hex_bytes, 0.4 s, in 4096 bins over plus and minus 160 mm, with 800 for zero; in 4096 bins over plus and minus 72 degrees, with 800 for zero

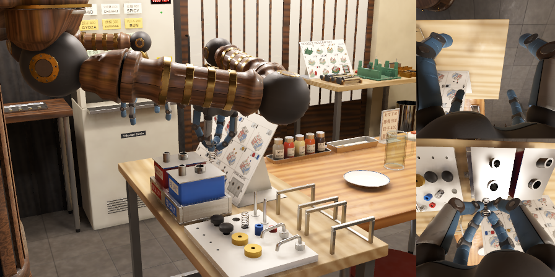R 8 430 1372, -6 99 14, 36 -11 93, 17, tips 0 -19 178, 19 0 178, 0 18 178, -19 0 178. L -255 445 1820, 1 100 -1, -93 1 36, 176, tips 0 98 179, 97 0 179, 0 -98 179, -98 0 179. Base. Camera 639, -1 29 96, 100 2 0

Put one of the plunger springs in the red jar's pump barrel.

BB8A918567B1851802FC6800800800800800800800800800800800800800800800800800800194800800800800800800800800800800800800800800800
